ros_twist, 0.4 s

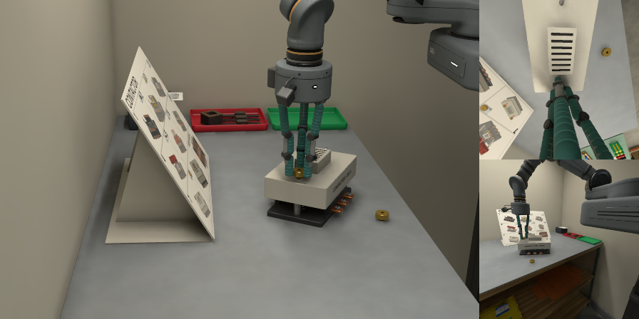R 500 267 955, 0 0 -100, -98 -22 0, 23. Base. Camera 722 1446 1427, -9 -93 -36, -100 9 1

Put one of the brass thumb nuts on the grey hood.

twist: {linear: {x: 0.002, y: 0.001, z: -0.001}, angular: {x: 0.00, y: 0.01, z: -1.90}}
gripper: {position: 0.016}
cmd_vel: {linear: {x: 0.000, y: 0.000}, angular: {z: 0.000}}
